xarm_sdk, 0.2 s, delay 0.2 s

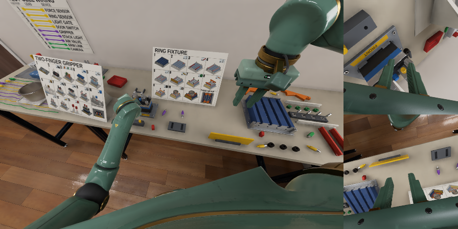R 307 -293 295, 0 0 -100, 43 90 0, 31. L 574 85 103, 75 8 -66, 59 38 72, 26. Base. Camera 126 -18 553, 59 -15 -80, -25 -97 0
right.set_servo_cartesian([307.2, -292.7, 295.4, 180.0, 0.1, 154.5])
right.set_gripper_position(236)
left.set_servo_cartesian([573.8, 84.7, 102.7, 132.4, 13.7, 108.1])
left.set_gripper_position(201)
base.move(0.0, 0.0, 0.0)

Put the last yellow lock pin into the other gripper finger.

right.set_servo_cartesian([307.2, -292.7, 295.4, 180.1, 0.1, 154.5])
left.set_servo_cartesian([573.9, 82.8, 103.0, 135.0, -22.1, 75.1])
